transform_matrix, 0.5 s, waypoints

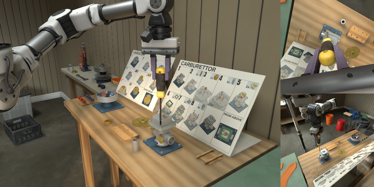R 714 -31 282, 1 0 -100, -69 72 0, 31. Base. Camera 341 -644 462, 41 85 -32, 90 -44 -3
matrix: -0.721 -0.693 0.007 0.714 -0.693 0.721 0.004 -0.031 -0.008 -0.002 -1.000 0.282; gripper: 0.031
base: 0.000 0.000 0.000

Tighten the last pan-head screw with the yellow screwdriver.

matrix: 0.304 -0.953 0.010 0.713 -0.953 -0.304 0.006 -0.029 -0.003 -0.011 -1.000 0.282; gripper: 0.022
